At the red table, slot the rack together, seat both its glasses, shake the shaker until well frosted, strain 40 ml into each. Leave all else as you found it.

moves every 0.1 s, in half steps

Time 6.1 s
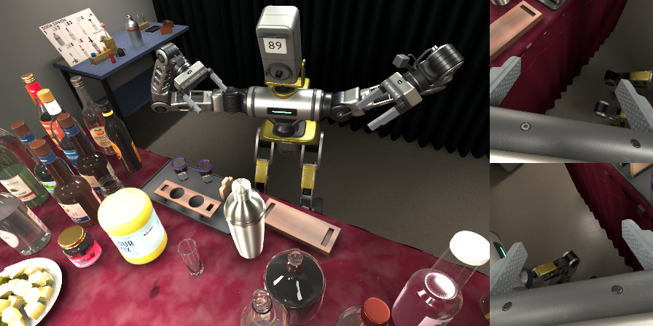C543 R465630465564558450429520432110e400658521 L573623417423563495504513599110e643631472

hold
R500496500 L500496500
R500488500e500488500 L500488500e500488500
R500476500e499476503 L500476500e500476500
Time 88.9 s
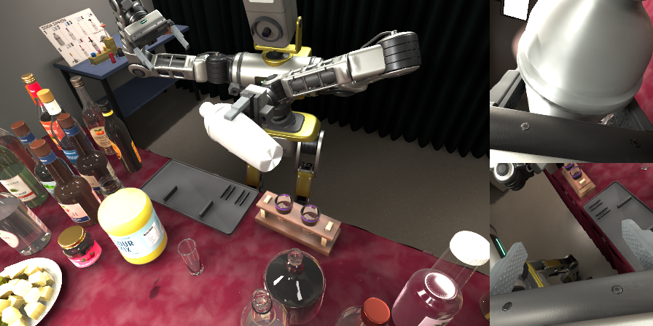C543 R443585452559558444423520440110e394615518 L486601379447501415497600503085e580576408

hold
hold
L620502399500456500500e559514502
L702506334499426498500e593526503
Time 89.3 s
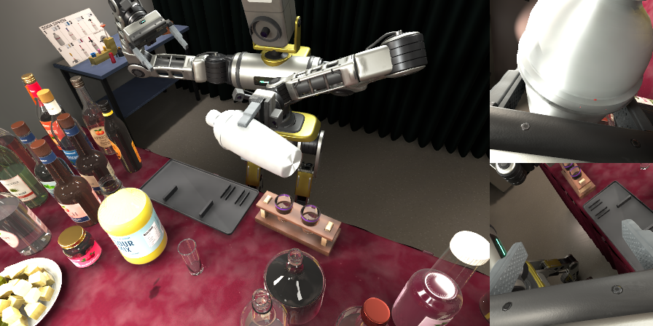C543 R442585453559558443423520440110e394615518 L500602366465501406497600502085e584577408

L559502453500480500500e528508502
L378494602498544501500e441482498
L455494540499512498500e480492501
L621504405501454497500e555516504
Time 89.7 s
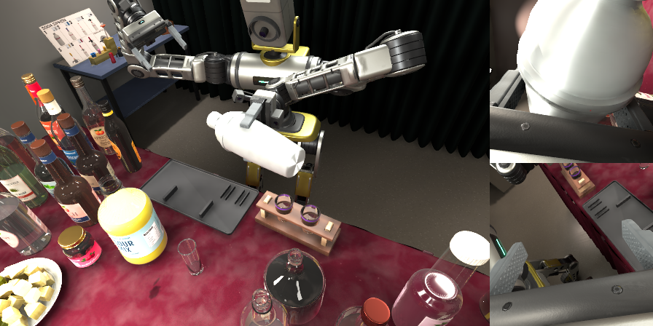C543 R441585453559557443423521440110e394615518 L499601367466501406498600502085e585577408

L549502463501488502500e522506500
L385494597499546503500e445484498
L451492542497512499500e479492499
L617504407500454496500e553516503
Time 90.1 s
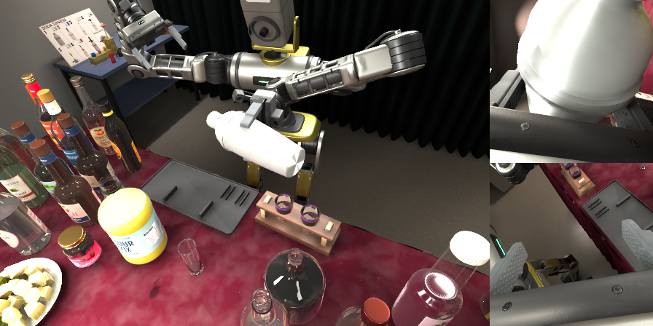C543 R441585454559557443423521440110e394615518 L499601367466501406498600502085e585577408

L550502460500488500500e523506502
L387494596499546503500e445484498
L450494542497512499500e478492500
L614504409501454497500e551516504
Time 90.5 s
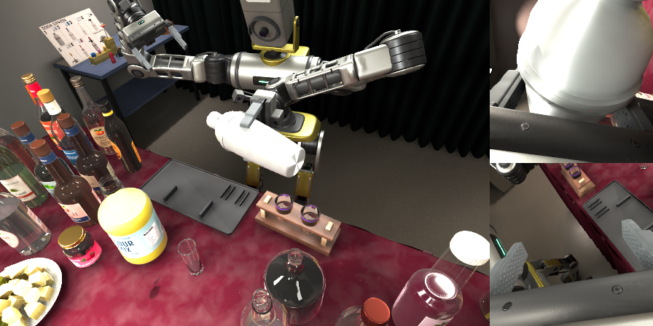C543 R441585454559557443423521440110e394615518 L499601367466501406498600502085e585577408

L550502460501488502500e523506502
L388494598499546503500e445484498
L450494544497514499500e479492499
L614504409500456496500e553516503
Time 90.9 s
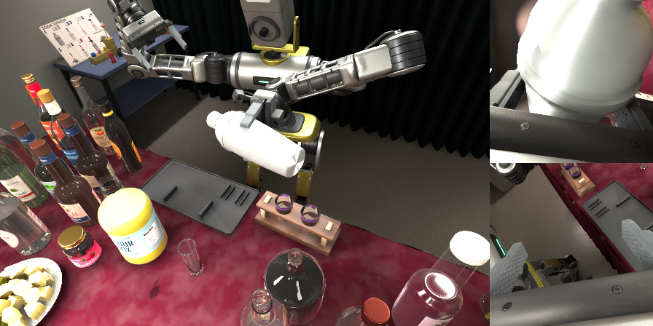C543 R441585454559557443423521440110e394615518 L499601367466501406498600502085e585577408

L550502460500488500500e523506502
L368494612499552503500e435482499
L331488643498556501500e419478497
L425494565499524498500
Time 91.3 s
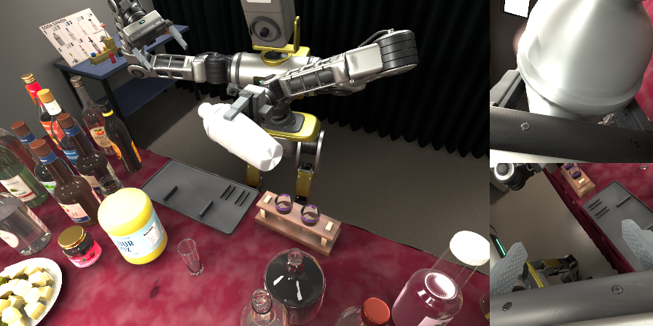C543 R441585453559557443423521440110e394615517 L484601380448501415498600502085e580576408

hold
L510500493
hold
hold
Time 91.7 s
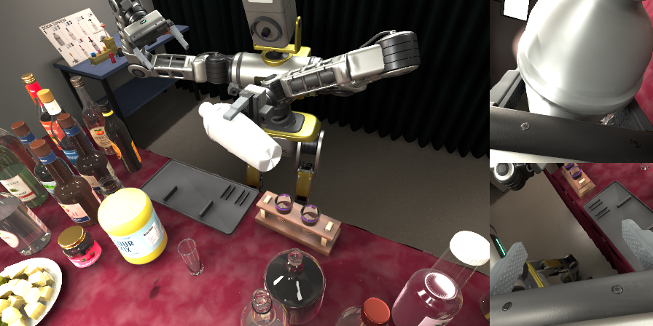C543 R442585452559558444423520440110e394615518 L485601379447501415498600503085e580576408

L503504492505500506500
L506510484513498514500
L505520473526496525500
L504530462535494536500
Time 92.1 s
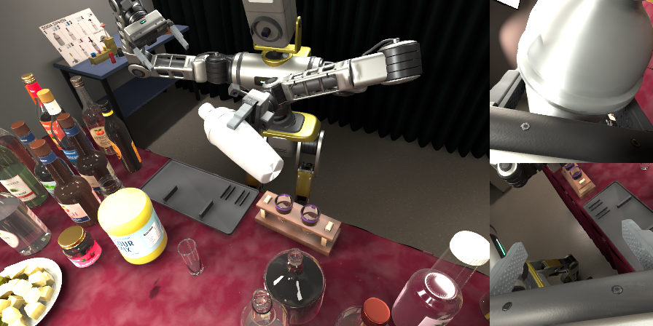C543 R442585452559558444423520440110e394615518 L486604375448506415484597517085e581580405

L506536457541494542500e515546475
L507536454543494543500e519544480
L506534457545492542500
L506534457546492544500
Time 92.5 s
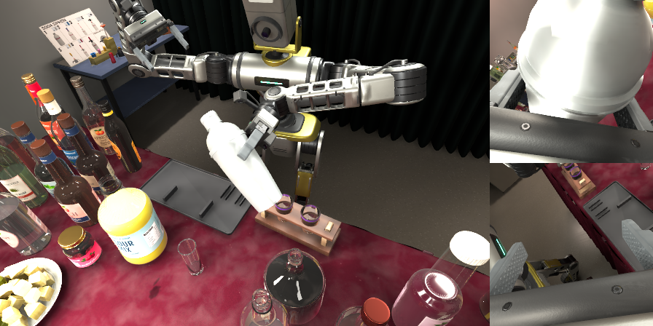C543 R443585452559558444423520440110e394615518 L487613365449518416453576545085e585590400

L506534457544492545500
R502500499500500500460 L507536459544494545500e522546489
R506504486498500501460 L505536460543494543500
R515510468498498501460 L504534458545492542500
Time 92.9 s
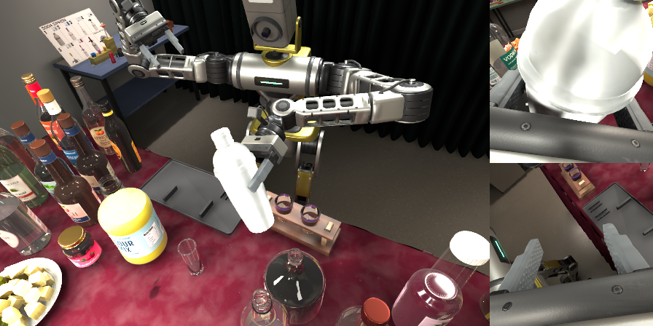C543 R443585450559558443423520440061e394615517 L488621356445528421431538562085e590601397

R527518438496496500489 L504538458545492542500
R537524415494496501500 L503544461540494541500
R542526404492494502500 L502558472527496529500e513546496
R545526400492494502500 L502570486517498516500e507540496
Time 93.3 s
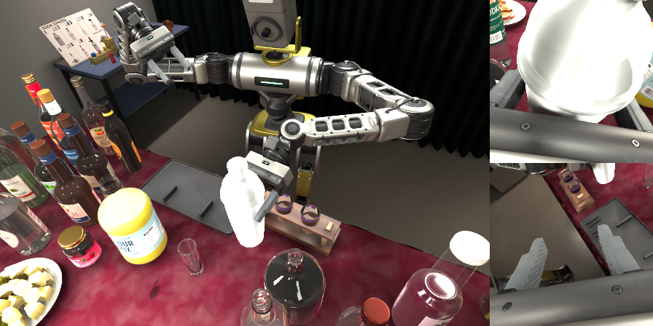C543 R451591432561556443425516436060e393615505 L488632348440534427423502564085e593611396

R544528398492496502500 L500570496e503540496
R544528398492496502500 L500560500e501536497
R542526399492496502500 L499542503e499526498
R542528399491496500500 L501528502e500512500
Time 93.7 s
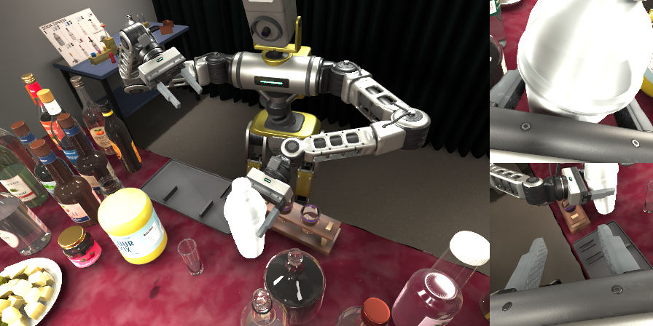C543 R461596410562554443427512432060e395616488 L488644348440534428423500564085e593619395

R544528398491496500500 L501512502
R544528398492496502500 L500504500500500500523
R544526398492496502500
R541528397492494502500 L500502500
